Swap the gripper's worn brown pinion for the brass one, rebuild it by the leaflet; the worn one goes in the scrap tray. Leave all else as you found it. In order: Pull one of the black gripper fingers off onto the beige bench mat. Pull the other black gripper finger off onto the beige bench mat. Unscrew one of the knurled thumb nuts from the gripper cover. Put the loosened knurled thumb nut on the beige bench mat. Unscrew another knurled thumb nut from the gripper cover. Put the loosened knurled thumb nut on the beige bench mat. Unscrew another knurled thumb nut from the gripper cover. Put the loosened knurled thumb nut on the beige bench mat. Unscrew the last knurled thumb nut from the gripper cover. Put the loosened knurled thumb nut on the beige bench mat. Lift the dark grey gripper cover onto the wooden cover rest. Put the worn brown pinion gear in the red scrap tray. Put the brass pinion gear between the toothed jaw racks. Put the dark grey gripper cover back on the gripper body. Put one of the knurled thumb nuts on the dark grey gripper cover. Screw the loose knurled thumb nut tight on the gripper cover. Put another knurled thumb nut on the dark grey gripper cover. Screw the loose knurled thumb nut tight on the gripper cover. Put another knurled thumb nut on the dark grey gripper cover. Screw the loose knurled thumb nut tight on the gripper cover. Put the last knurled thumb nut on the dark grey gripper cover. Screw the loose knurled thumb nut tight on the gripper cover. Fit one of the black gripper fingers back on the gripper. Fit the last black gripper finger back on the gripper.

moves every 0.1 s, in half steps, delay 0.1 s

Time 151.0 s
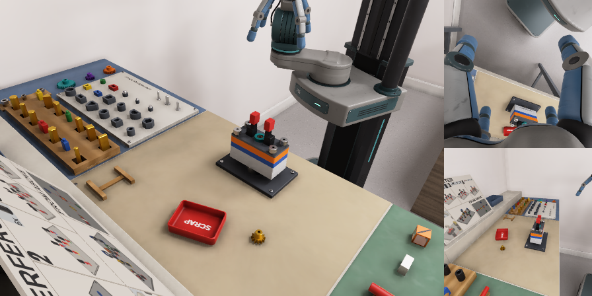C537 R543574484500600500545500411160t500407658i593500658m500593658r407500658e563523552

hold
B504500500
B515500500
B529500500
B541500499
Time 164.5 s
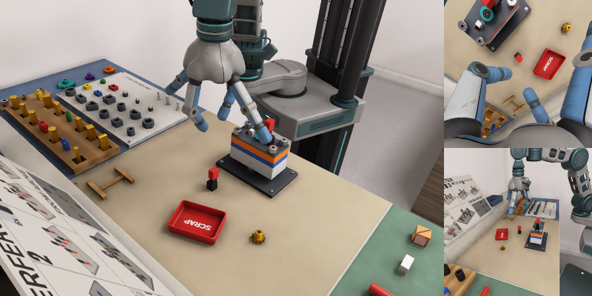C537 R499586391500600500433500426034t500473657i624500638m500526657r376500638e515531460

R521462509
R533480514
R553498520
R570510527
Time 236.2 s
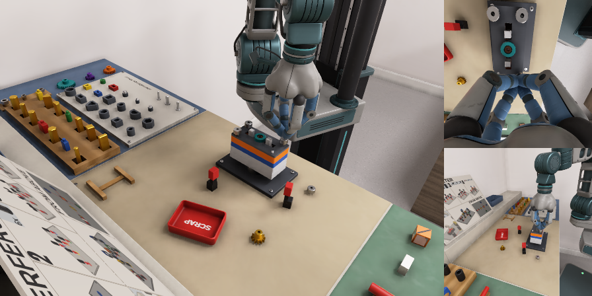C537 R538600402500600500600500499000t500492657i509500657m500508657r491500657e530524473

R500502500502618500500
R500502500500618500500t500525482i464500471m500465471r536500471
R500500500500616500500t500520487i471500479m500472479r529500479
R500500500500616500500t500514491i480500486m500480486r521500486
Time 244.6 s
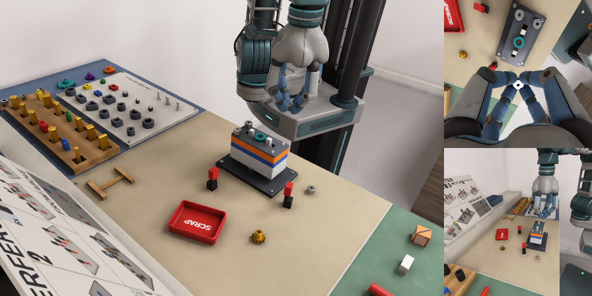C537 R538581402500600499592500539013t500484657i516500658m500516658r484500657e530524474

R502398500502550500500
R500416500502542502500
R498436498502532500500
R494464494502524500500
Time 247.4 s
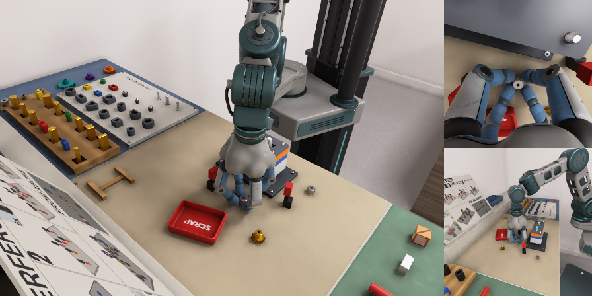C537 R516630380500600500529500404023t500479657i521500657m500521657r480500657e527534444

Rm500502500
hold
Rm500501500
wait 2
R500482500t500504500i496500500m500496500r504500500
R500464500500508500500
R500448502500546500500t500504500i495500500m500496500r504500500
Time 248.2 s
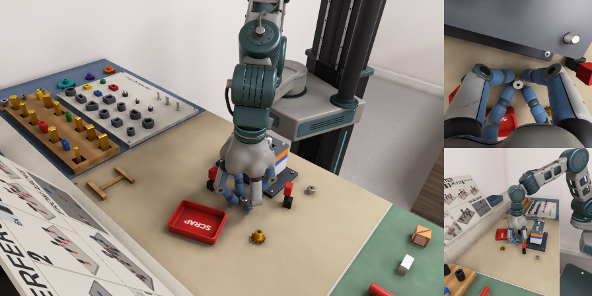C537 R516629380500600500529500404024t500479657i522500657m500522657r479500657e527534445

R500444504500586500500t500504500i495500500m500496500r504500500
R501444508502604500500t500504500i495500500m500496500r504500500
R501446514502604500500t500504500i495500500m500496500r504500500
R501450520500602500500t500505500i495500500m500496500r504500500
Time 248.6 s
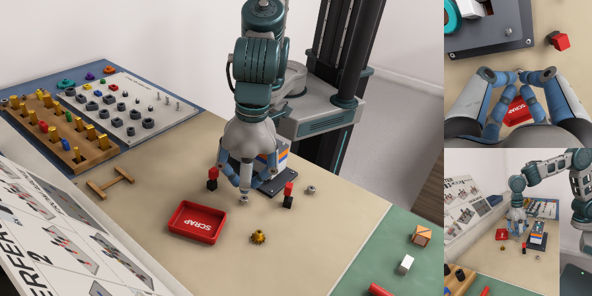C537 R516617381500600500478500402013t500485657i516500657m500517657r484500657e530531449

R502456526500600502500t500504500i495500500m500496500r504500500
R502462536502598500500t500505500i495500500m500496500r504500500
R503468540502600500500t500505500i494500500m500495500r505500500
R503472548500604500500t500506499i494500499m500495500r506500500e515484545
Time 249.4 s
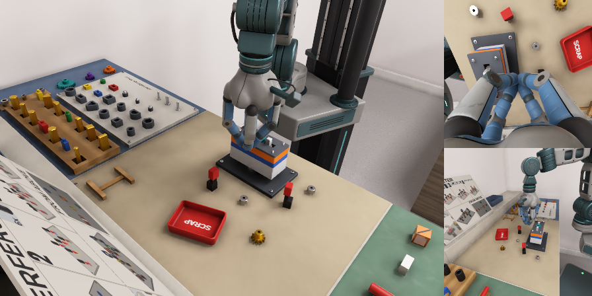C537 R518602397500600500401500517003t500490659i511500660m500512659r489500660e538524466

R504484558500612500500
R506486558502612500500
R506488558502610500500t500507496
R503494552502598500500i491500495
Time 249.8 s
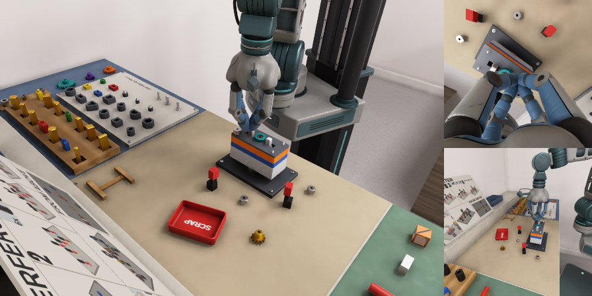C537 R519599410500600500446501584002t500490659i511500659m500511659r489500659e545523476

R503504544502584500500t500506497
R504516528502564500500i492500496
R501522512502544502500r507500497
R498516504500522502500t500506497i492500496
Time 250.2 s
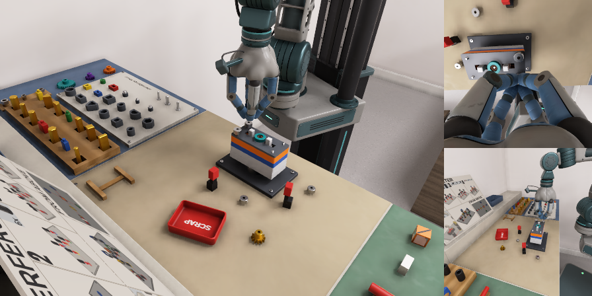C537 R520600419501600500505500600002t500490659i511500659m500511659r489500659e552524482

R500506502500506500500
Rt500505497m500493496r506500496
Ri493500496
R500502500
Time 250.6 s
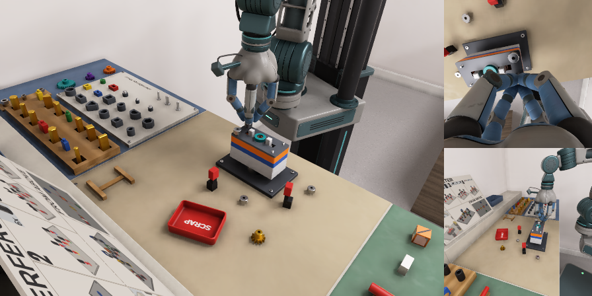C537 R520602419500600500515500599002t500490659i511500659m500511658r489500658e553524482

R500512500m500494497
R500520500500492500500
R500516500500450500500
R500510500500406500500t500510495i486500492m500487493r514500493
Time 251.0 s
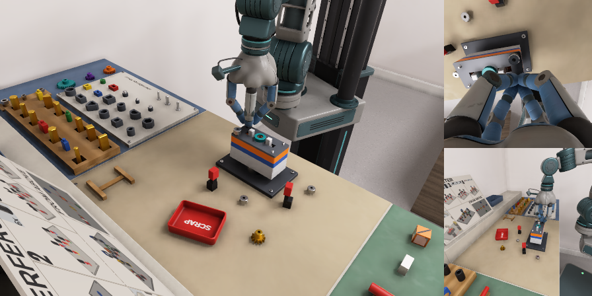C537 R520604419500600500508500600002t500490658i511500658m500511658r489500658e553524482

R500510500502382500500t500521487i469500479m500471480r530500480
R500510500502376500500t500531477i456500463m500458464r543500464
R500510500500376498500t500532476i455500461m500458463r543500462
R500510500500376498500
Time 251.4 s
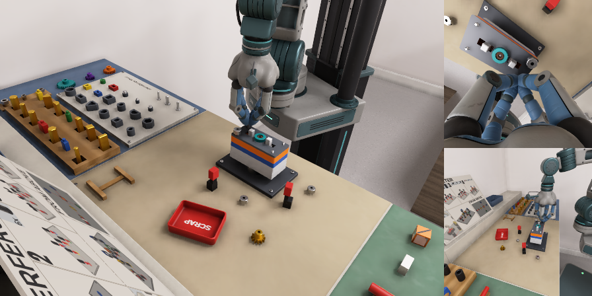C537 R520604419499600500432499573000t500491657i509500658m500509657r491500657e548524484

R500510500502376498500t500531477
R500510500502376500500
R500510500500376498500
R500510500500376498500t500532477i455500461m500458463r543500462
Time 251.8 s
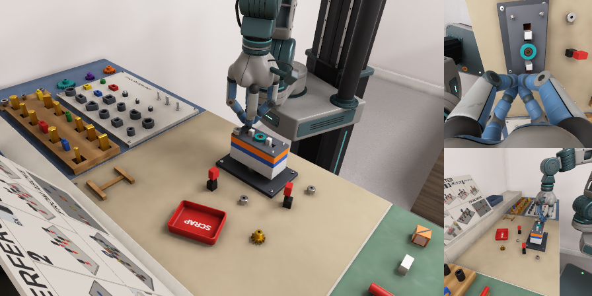C537 R520604419499600500400499492000t500492657i509500658m500509657r491500657e542524486

R500510498502376500500
R500510498502376500500
R500510498502376500500
R500510498502376498500
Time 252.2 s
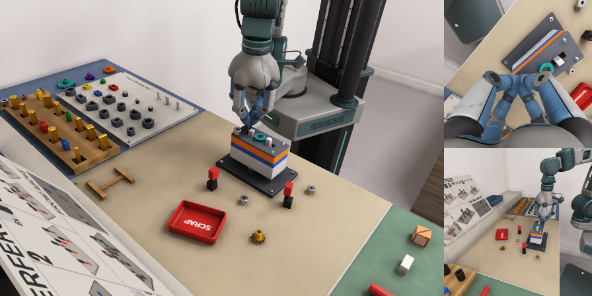C537 R520603419500600500435500424000t500492657i509500658m500509657r491500657e536524488

R500510498500376498500
R500510498500374500500
R500510498500374500500
R500510498500376500500
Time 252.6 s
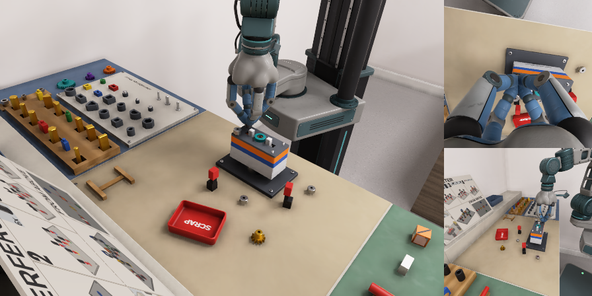C537 R520603420500600500530500405000t500492657i509500658m500509657r491500657e530524489

R500510498500376500500
R500510498500376500500r543500463
R500510498500376500500
R500510498500376500500
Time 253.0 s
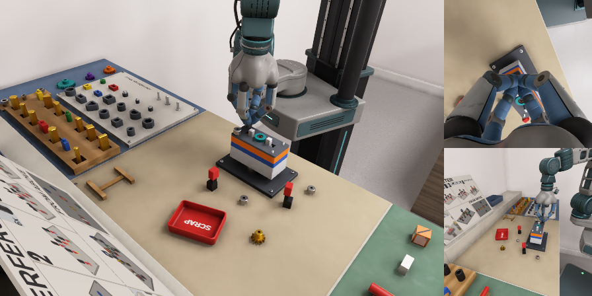C537 R520603420500600500593500464000t500492657i509500658m500509657r491500657e526523489

R502510498500376500500
R502510498500376500500
R502510498500376500500
R502510498500384498500
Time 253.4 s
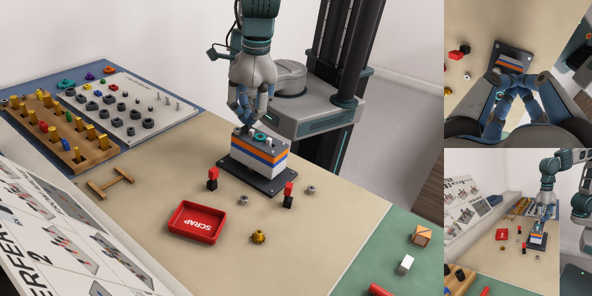C537 R520603419499600500586500550000t500492657i509500658m500509657r491500657e523523490

R502510498500426498500
R502510498500470500500
hold
hold
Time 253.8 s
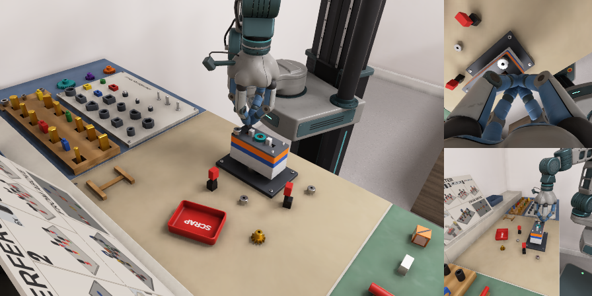C537 R520603419499600500557500582000t500492657i509500658m500509657r491500657e522523490

R500494498500550498500
R500482498500600500500
R500482500500620500500r543500462
R500492502500622500500
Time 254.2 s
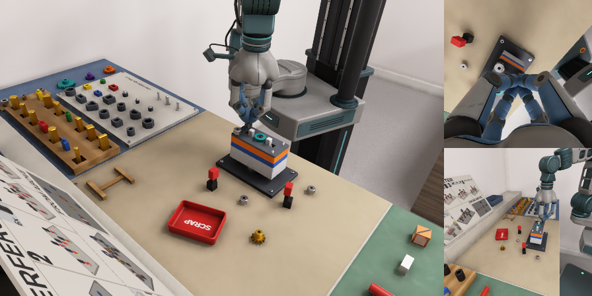C537 R520601419500600500587500549000t500492658i509500658m500509657r491500657e523523490

R500498500500622500500
R500500500500622500500
R500500500500622500500
R500502500500624500500
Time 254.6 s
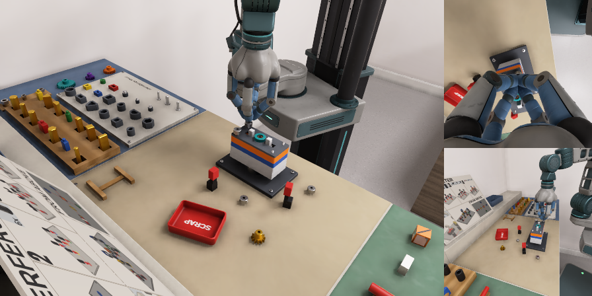C537 R520601419500600500593500463000t500492658i509500658m500509657r491500657e525523490

R500502500500622500500t500530479i458500464m500461467r540500466
R500502500500622500500t500524484i465500473m500468475r533500474
R500502500502622500500t500519488i472500481m500476483r526500482
R500500500502622500500t500513493i481500488m500484490r517500489
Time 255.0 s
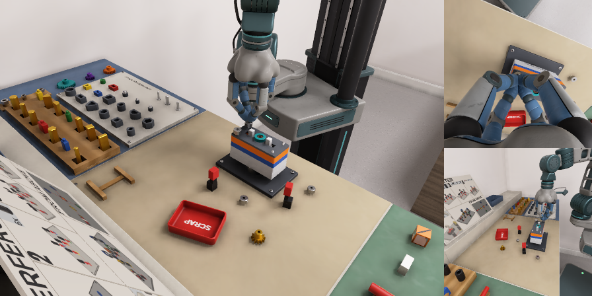C537 R520601419500600500528500404000t500491658i509500658m500509657r491500657e529524490

R500500500500622500500t500506496i490500494m500493495r508500495
R500502502500622502500t500504498i494500497m500497498r504500498
R500502500500622502500t500504497i494500496r504500497
R500500500500622500500
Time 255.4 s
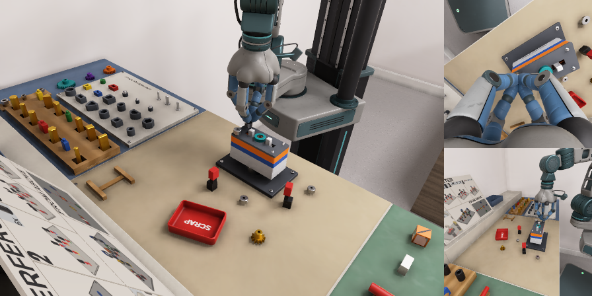C537 R520601419500600501443500418002t500490658i511500659m500511657r489500658e533524489

R500500500500622500500i494500496m500496497
R500502500500622500500t500504498
R500502500500622502500i494500497
R500500500500622502500m500496498
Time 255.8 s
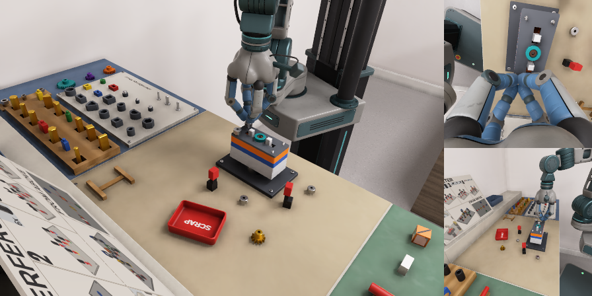C537 R520602419500600501400500493003t500490658i511500658m500512657r489500657e539524487

R500500500500622502500t500501500i499500500m500500501r501500501
R500500500500622500500r501500501
R500500500498622500500m500499500r502500500
R500500500500622502500m500497499r503500499
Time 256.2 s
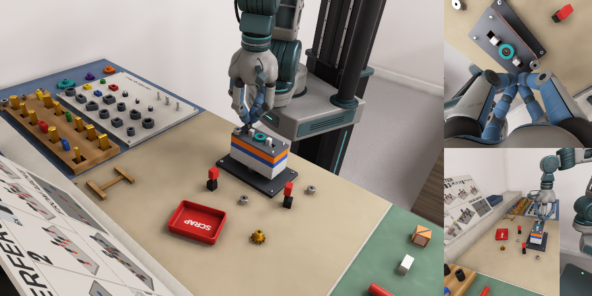C537 R520601419501600500433500574005t500489658i512500659m500513658r488500659e546524485

R500502500500622502500t500502499
R500504500500614502500
R500510502500572500500t500500498i498500497m500499498r502500497
R500518500500520500500t500501497i496500496m500497497r504500496
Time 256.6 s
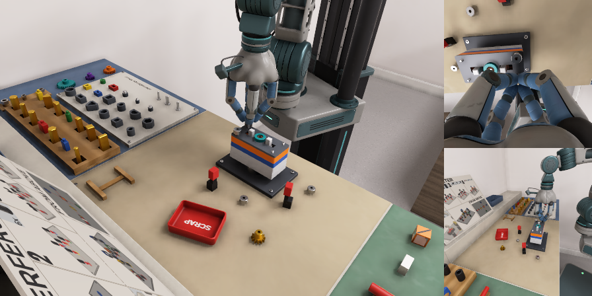C537 R520602419500600500510500600004t500489658i512500659m500512658r488500659e552524482

R500514500500454500500
R500506500500404500500i496500498
R500504500500380500500t500505498i492500496m500493497r508500496
R500504500500376500500t500506498i490500496m500492496r510500496
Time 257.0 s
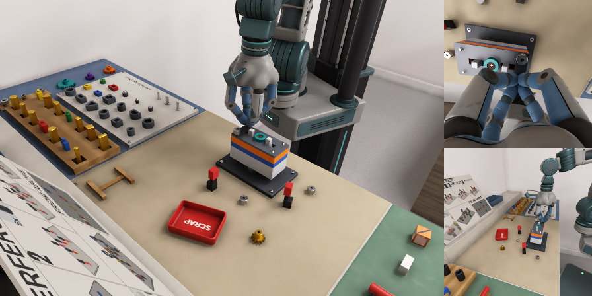C537 R520604419500600500470500595004t500488656i512500657m500512656r489500656e551524482

R500504500500376500500t500507497i489500495m500490495r511500495
R498504500500374498500t500508497i487500494m500489495r513500494
R498504500500374498500t500509496i486500493m500488494r514500493
R500506500500376498500t500510495i485500492m500487493r515500492
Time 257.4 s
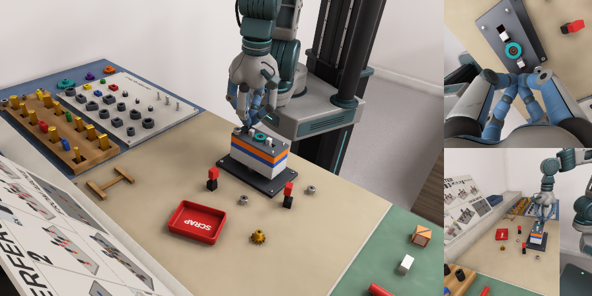C537 R520604419500600500407500536002t500490657i510500657m500511656r490500657e545524485

R500506500500376500500t500511495i484500491m500486492r516500491
R498506500500374500500i483500491m500484492r517500491
R498506498502374500500t500512494i481500490m500483491r519500490
R498506498502376500500t500513493i480500489m500482490r520500489
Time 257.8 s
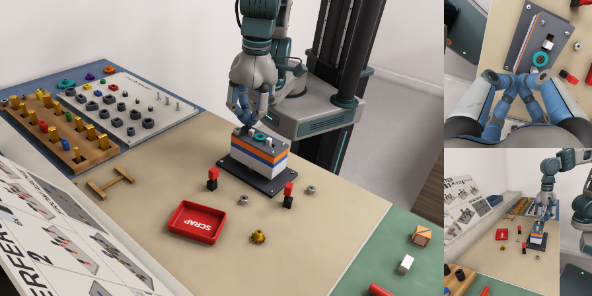C537 R520604419499600500408499460001t500490657i510500657m500510656r490500657e539524488

R498506498500376498500t500514493i479500488m500481489r521500488
R498506500500376498500t500515492i478500486m500480488r522500487
R498506498500374500500i477500485m500479487r523500486
R500508498500374500500t500516491i476500485m500478486r524500485
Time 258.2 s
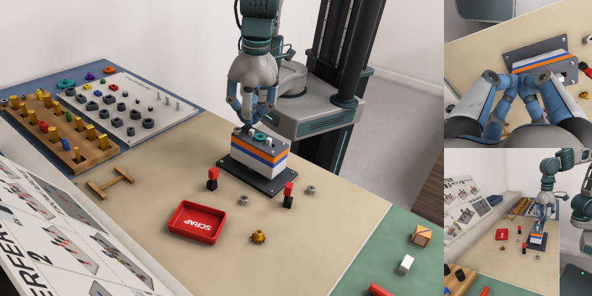C537 R520603419500600500474500403000t500490657i510500657m500510656r490500657e533524489

R500508498500376500500t500517490i475500484m500477485r525500484
R500508498500376500500i474500483m500476485r526500483
R500508498502376500500t500518489i473500482m500475483r527500482
R500508498502374500500t500519489i472500481m500474483r528500481
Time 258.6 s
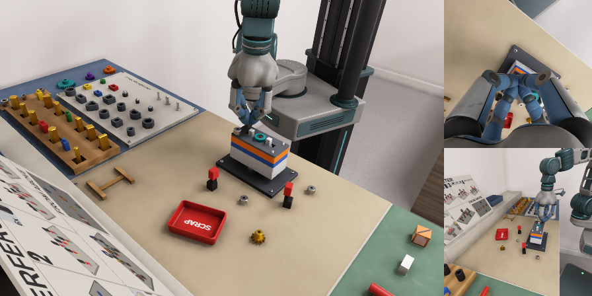C537 R520603420500600500559500419000t500491657i510500657m500510656r491500657e528523489

R500508498500374498500t500519488i471500480m500473482r529500480
R500508498500374498500t500520488i470500479m500472481r530500479
R500508498500376500500t500521487i469500478m500471480r531500478
R500508498500376500500t500521486i468500477m500470478r532500477
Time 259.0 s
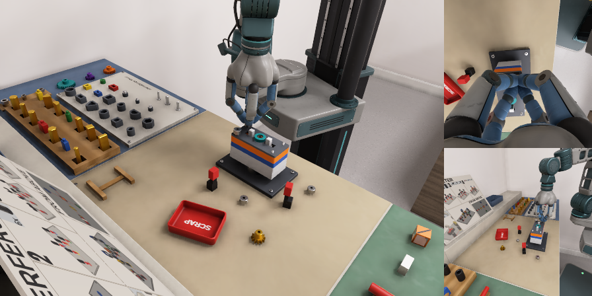C537 R520603419500600500600500508000t500491657i509500657m500509656r491500657e525523489

R500508500500374498500t500522486i467500476r533500476
R500508500500382498500t500523485i466500475m500469476r534500475
R500508500500426500500i465500473m500468475r534500473
R500508500500470500500t500524484m500467475r535500473
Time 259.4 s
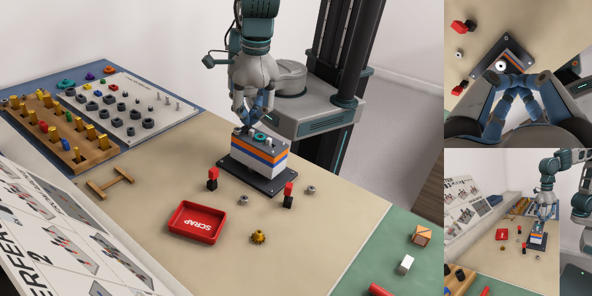C537 R520603419500600500567500575000t500491657i509500657m500509656r491500657e522523490

Rt500524483i464500471m500466473r536500471
Rt500525482i463500470m500465472r537500470
R500504500500508500500t500526482i462500469m500464471r538500469
R500492498500550500500i461500468m500464470r538500468
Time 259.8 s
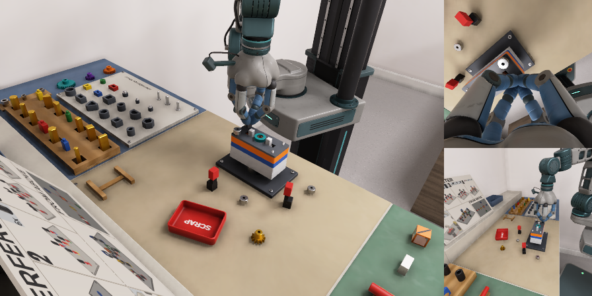C537 R520603419500600500557500582000t500491657i509500657m500509656r491500657e522523490

R500480498500594500500t500527481i461500467m500463469r539500467
R500480500500616500500t500527480i460500466m500462468r540500466
R500492502500622500500t500528480i459500465m500462467r541500465
R500500500500622500500t500528479i459500464m500461466r541500464
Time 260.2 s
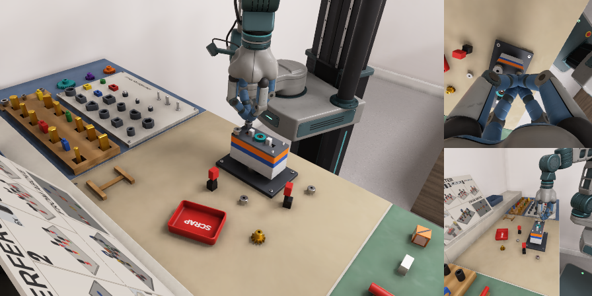C537 R520600419500600500596500528000t500491657i509500657m500509656r491500657e523523490

R500502500500622500500i459500463
R500502500500622500500t500529479
R500502500502622500500
R500500500502622500500t500527481i461500467m500463469r539500467
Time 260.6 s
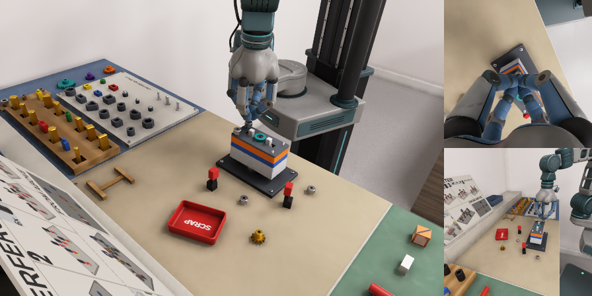C537 R520601419500600500582500443000t500491657i509500657m500509656r491500657e526523490

R500500500500622500500t500521486i468500475m500470477r532500475
R500500500500622502500t500515490i476500483m500478484r524500483
R500502500500622500500t500509494i484500490m500486491r516500490
R500502500500622500500t500503498i493500496m500495497r506500496
